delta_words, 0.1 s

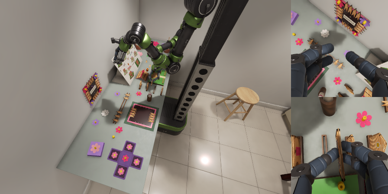R 105 823 830, -24 86 -45, -96 -13 26, 0, tips 0 -8 144, 12 9 146, -12 7 146. L -159 515 686, -49 85 -17, -33 0 95, 20, tips 0 19 145, 12 -18 147, -12 -18 147. Base. Camera 935, 4 79 61, 100 -5 0

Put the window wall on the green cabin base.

R right 6 up 8 away 57 cw 1t500527483i500477488m500477487 L right 0 open 1t500500500i500500500m500500500
